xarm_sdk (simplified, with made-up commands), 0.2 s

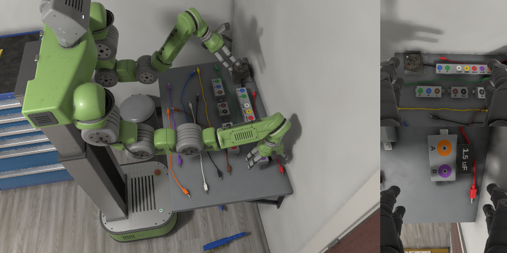R 658 -240 77, 0 0 -100, 100 0 0, 126, tips 18 -74 147, 18 74 147, -18 74 147, -18 -74 147. L 585 165 304, 64 0 -77, 0 -100 0, 126, tips 18 74 147, 18 -74 147, -18 -74 147, -18 74 147. Base. Camera 329 -817 1246, 3 56 -82, 99 -14 -6
right.set_servo_cartesian([658.0, -239.6, 76.8, -179.9, 0.2, 89.9])
right.set_gripper_position(850)
right.move_thumb(18.4, -73.9, 146.7)
right.move_index(18.4, 73.7, 146.7)
right.move_middle(-18.4, 73.7, 146.7)
right.move_ring(-18.4, -73.7, 146.7)
left.set_servo_cartesian([585.0, 164.7, 303.6, -179.8, -40.0, -0.2])
left.set_gripper_position(850)
left.move_thumb(18.4, 74.0, 146.6)
left.move_index(18.4, -74.1, 146.5)
left.move_middle(-18.4, -74.1, 146.5)
left.move_ring(-18.4, 74.1, 146.5)
base.move(0.0, 0.0, 0.0)

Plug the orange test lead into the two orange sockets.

right.set_servo_cartesian([658.7, -239.1, 78.1, -180.1, 0.2, 89.8])
right.move_thumb(18.4, -73.8, 146.7)
right.move_index(18.4, 73.6, 146.7)
right.move_middle(-18.4, 73.6, 146.7)
right.move_ring(-18.4, -73.6, 146.7)
left.set_servo_cartesian([584.9, 164.8, 303.6, -179.7, -40.0, -0.3])
base.move(0.1, 0.1, 0.0)
